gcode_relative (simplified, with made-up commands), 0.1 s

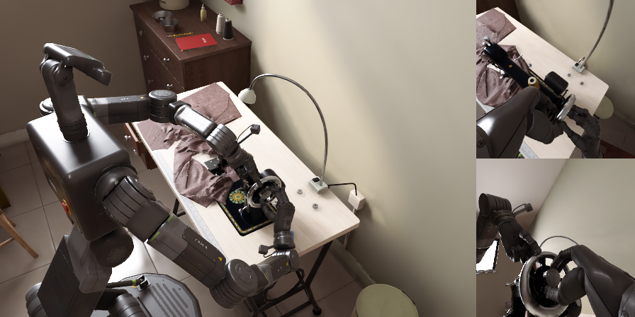R 465 -239 946, 17 99 0, 58 -10 81, 34, tips 16 21 125, 25 70 126, 7 70 125, -10 42 56, -22 41 51. L 447 -214 1004, 12 -65 -75, -60 -65 47, 8, tips 16 -30 124, 15 -62 126, 7 -44 65, -10 -41 58, -22 -41 52. Base. Camera -204 -904 1967, 47 57 -67, 77 -63 0

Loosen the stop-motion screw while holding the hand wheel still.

T1 G91 G1 X0.0 Y0.0 Z0.0 A0.0 B0.0 C0.0 S39.5
T1 M100 (thumb) 0.1 -3.3 0.0
T1 M100 (index) 0.1 4.1 0.1
T1 M100 (middle) -0.1 4.0 0.0
T1 M100 (ring) 0.0 -1.1 1.2
T1 M100 (little) -0.1 0.0 1.0
T2 G91 G1 X0.0 Y0.0 Z0.0 A0.0 B0.0 C0.0 S13.5
T2 M100 (thumb) 0.0 3.5 0.0
T2 M100 (index) 0.0 -4.4 -0.5
T2 M100 (middle) 0.1 0.4 2.0
T2 M100 (ring) 0.1 0.2 1.4
T2 M100 (little) 0.4 0.5 1.0
